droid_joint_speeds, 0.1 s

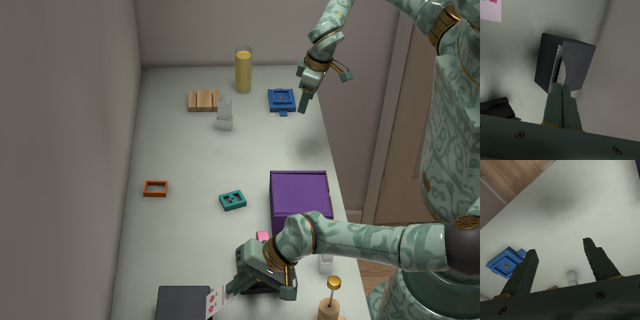R joints 115 60 -114 127 -126 93 -116, 420 -267 163, 16 -6 -99, 42 91 1, 62. L joints 108 52 -120 91 73 -44 -24, 648 333 144, 65 -3 -76, 76 -4 65, 0. Torso joints 323. Base. Camera 686 1130 1170, -5 -76 -65, -100 6 0

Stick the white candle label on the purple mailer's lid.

[0.00, 0.00, 0.00, 0.01, 0.00, 0.00, 0.01, 0.43, 0.45, 0.12, 0.04, 0.26, 0.49, -0.43, -0.11, 1.00, 0.001, 0.000, 0.000, 0.00]
